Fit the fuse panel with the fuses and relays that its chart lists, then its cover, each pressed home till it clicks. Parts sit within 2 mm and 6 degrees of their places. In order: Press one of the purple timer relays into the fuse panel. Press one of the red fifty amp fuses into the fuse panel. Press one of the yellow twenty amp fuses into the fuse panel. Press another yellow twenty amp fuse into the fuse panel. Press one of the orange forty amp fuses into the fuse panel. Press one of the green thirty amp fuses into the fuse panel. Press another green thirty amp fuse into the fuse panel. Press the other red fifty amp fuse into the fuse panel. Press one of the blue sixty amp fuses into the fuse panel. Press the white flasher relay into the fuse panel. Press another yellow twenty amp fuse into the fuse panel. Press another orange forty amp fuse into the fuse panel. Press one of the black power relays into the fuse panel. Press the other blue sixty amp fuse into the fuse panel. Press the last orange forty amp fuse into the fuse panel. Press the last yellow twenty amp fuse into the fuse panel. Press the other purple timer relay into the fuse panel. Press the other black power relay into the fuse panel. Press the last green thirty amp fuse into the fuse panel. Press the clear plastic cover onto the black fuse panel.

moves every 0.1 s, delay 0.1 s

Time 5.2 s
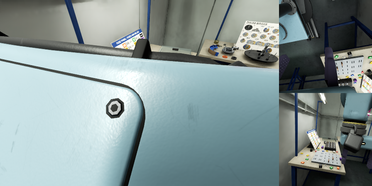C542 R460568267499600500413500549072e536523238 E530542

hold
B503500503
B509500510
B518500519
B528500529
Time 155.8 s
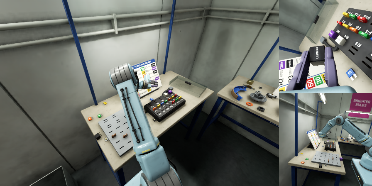C539 R534635438588531537518550415027e484568357 E462538

R525528500472470486500
R521534500478478489500
R515537499486490494500
R509531499493497498500
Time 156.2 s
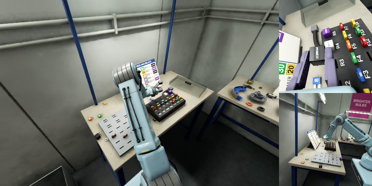C539 R544647438574535558560507420027e487569359 E462538

R504520500496499500500
R501509500
hold
R500500500
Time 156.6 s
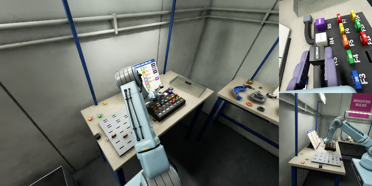C539 R547657438573538557562500422027e488574363 E462538

hold
hold
R500503500
R500508500501500500500
R500512500
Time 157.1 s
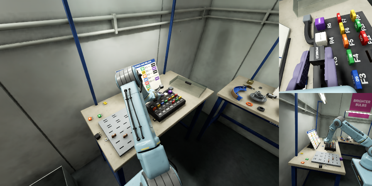C539 R547658438573538557562500422027e488575364 E462538

R500512500
R500511500
R500511500
R500516500499500501500
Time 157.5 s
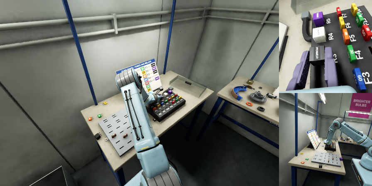C538 R547662438573537558562501422027e488578366 E462538

R501523499497500502500
R501525499
hold
R501525498
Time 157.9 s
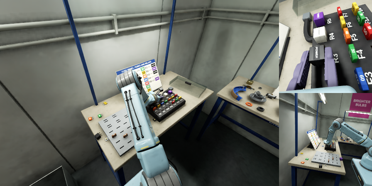C538 R547663440573535559562505421027e488580368 E462538

R501525498493500502500
hold
hold
R501517498493500501500
R501509498494500501500
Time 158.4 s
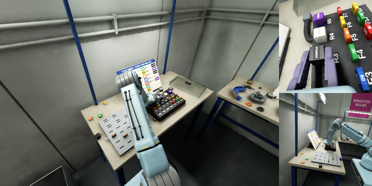C538 R547662440573534559562504421027e488580367 E462538

R501501498495500500500e505493498
R501493497497500500500
R501483499500500499500
R499482500501500499500
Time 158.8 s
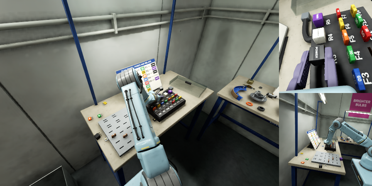C539 R547660438573536558562501421026e488577365 E462538

R500489500501500499500
hold
hold
hold
R500506500
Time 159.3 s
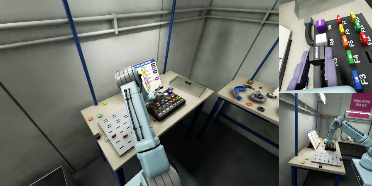C539 R547656438573535558562501421026e488574363 E462538

R500512501499500501500
R500514501
R500513500
R499512500
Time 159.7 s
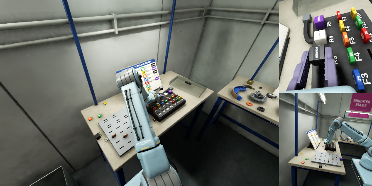C539 R547660438573536558562501421026e488577365 E462538

R500512500
R501514500499500501500
R500519500497500502500
R500517500
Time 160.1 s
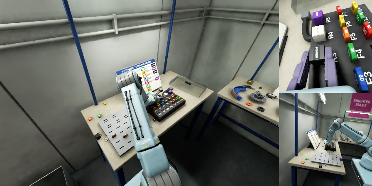C538 R547664439573535558562502422026e488580367 E462538

hold
hold
R499517500
R499517500496500502500
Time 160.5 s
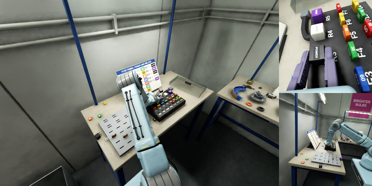C538 R547665439573536559562502422026e488581368 E462538

hold
hold
R499508500497500501500
R499501500498500499510
R499499500
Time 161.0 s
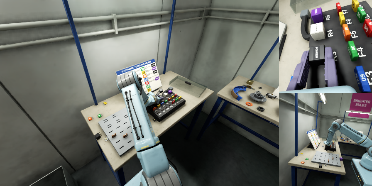C538 R547665439573535559562502422026e488581368 E462538

hold
R499499500
R499499500
R496494497
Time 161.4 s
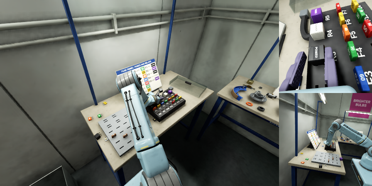C539 R547665438573536558562500421037e488581367 E462538

R493489494
R489482493496501501500
R487480493492504503500
R490485497488506504500
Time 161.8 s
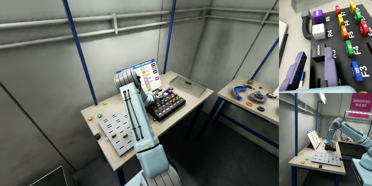C539 R544661436573538557562499421037e486576364 E462538

R494495502485506505500
R496500506485507506500
R496502506484507508500e532495507
R495503506483507509500e541498510
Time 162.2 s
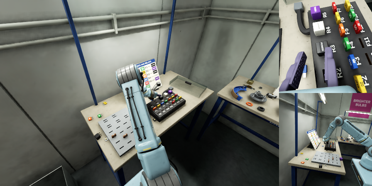C539 R541657436575553541555487417037e491570362 E462538

R494505508483506514500e545503511
R490509511482505522500e548509512
R488511513482505529500
R487516514484503537500
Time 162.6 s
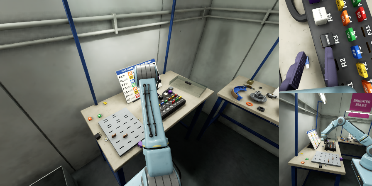C539 R537659440562576518551477417037e510571366 E462538

R487520513487502541500
R489522510491501539500
R491523508494500533500e546537509
R495519504497500520500e530528506
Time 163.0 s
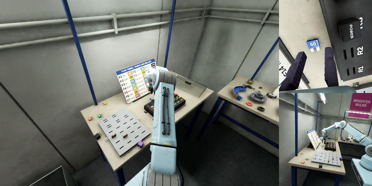C539 R531667446511599498558492419037e532584372 E462538

R499514501499501508500
R498508499
hold
R501501500
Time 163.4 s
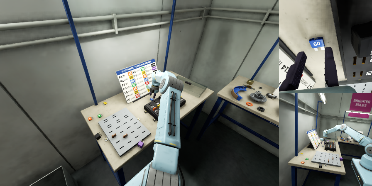C539 R530672447493600495559501419037e540592373 E462538

hold
R500502500
R499508500499501500500
R498514500499502500500
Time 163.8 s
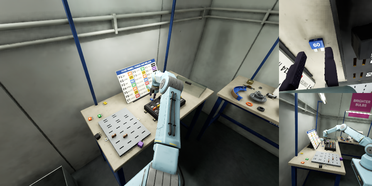C539 R530673447493600495558500419037e540592374 E462538

R498516500
R499514500500501500500
R500510500
R500506500
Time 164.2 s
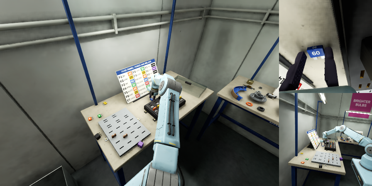C539 R529680447493600495557500418037e540596375 E462538

hold
hold
hold
R500500500500500500463
hold
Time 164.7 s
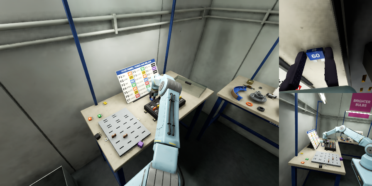C539 R529681447493600495557500418037e540597375 E462538

hold
hold
hold
hold
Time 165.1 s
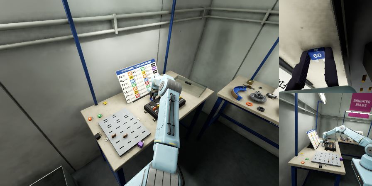C539 R529681447493600495557500418028e540597375 E462538

R500498500
R500492500
R500483500500501500500
R501469499500505501500
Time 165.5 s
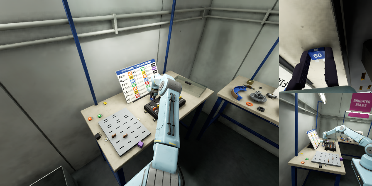C539 R529679447493600495557500418028e540596375 E462538

R502458497498511504500
R504458493493524510500
R506466491487535515500
R508474491484539517500
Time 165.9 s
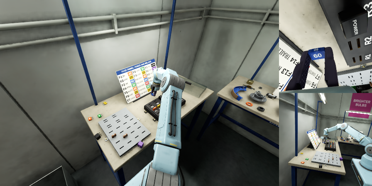C538 R530663445484598493539499408028e542588372 E462538

R507479490482540517500
R507483490480540516500
R509485490479539516500
R510487490478538517500
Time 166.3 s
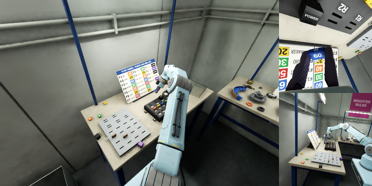C539 R533653441454588486482476405028e550588369 E462538

R511487490477537517500
R512489489476536517500
R514490488474535518500
R516491487473532519500
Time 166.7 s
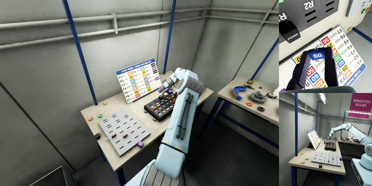C539 R538648436427568494448438441028e561587364 E462538

R517493487471530520500
R516496487469528521500
R516498488468526521500
R515499489468525522500
